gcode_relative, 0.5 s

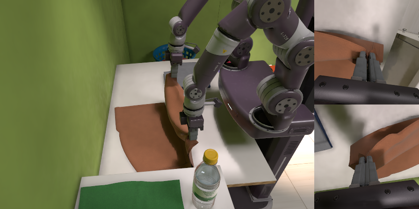R 352 -145 238, 7 0 -100, 0 100 0, 4. L 319 174 168, -3 0 -100, -4 100 0, 9. Base. Camera 448 699 776, -1 -76 -65, -100 5 -5

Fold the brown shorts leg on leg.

T1 G91 G1 X27.6 Y-0.2 Z-30.3 A0.1 B2.1 C-0.1 S0.0
T2 G91 G1 X18.4 Y-0.4 Z-17.1 A0.0 B2.1 C0.8 S6.8
